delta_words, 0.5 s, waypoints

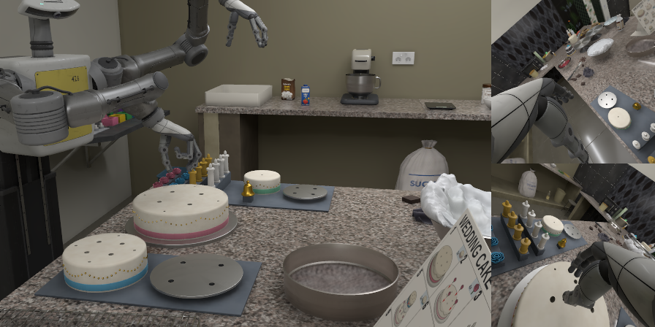R -192 393 1423, 1 100 0, 96 -1 28, 38, tips 14 23 135, 25 78 135, 6 78 135, -11 43 72. L -6 71 1790, 0 100 0, -92 0 40, 104, tips 9 10 133, 25 -112 135, 6 -113 135, -11 -113 131. Base. Camera 547, 0 26 96, 100 1 0

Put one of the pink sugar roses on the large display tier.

R near 1 tipaway 0 close 1t500500500i501500501m500500500r500500500 L near 2 tipaway 0 B452516531
